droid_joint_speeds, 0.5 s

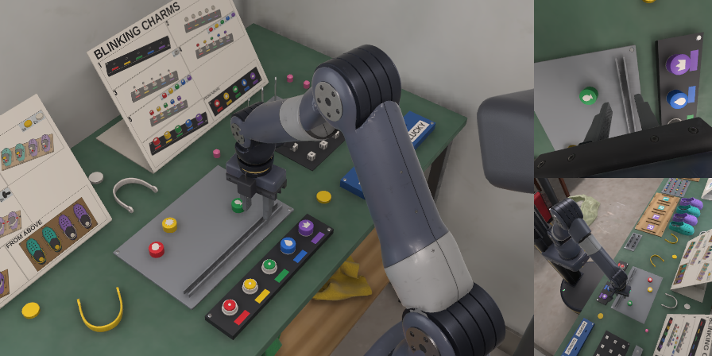R joints 16 47 82 -1 51 -113, 528 -135 856, -1 -1 -100, -99 -13 1, 38. Torso joints 490. Base. Camera -52 570 1874, 43 -55 -71, -79 -62 0

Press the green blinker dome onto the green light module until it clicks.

[-0.02, 0.26, -0.45, 0.00, 0.18, 0.10, 0.65, 0.000, 0.000, 0.000, 0.000]
